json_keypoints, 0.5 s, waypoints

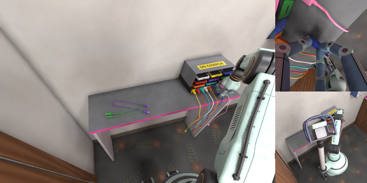R 397 -481 879, -1 1 -100, -100 -10 1, 11, tips 0 -29 147, 5 0 143, -6 1 144. Base. Head -15 50. Camera 47 190 1524, 62 -17 -77, -26 -97 0
{"arm": {"points": [398.0, -482.3, 998.5, 412.5, -479.6, 878.4, 381.7, -482.5, 878.6], "thumb": [0.0, -29.3, 147.3], "index": [5.1, 0.4, 143.3], "middle": [-6.0, 0.9, 144.1]}, "base": [0.0, 0.0, 0.000], "head": [-0.263, 0.873]}

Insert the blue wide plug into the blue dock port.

{"arm": {"points": [399.5, -482.2, 1000.8, 408.6, -480.0, 880.7, 388.7, -481.9, 880.8], "thumb": [0.0, -28.7, 147.9], "index": [0.1, 1.7, 141.7], "middle": [0.8, 1.3, 141.5]}, "base": [0.2, 0.5, 0.000]}
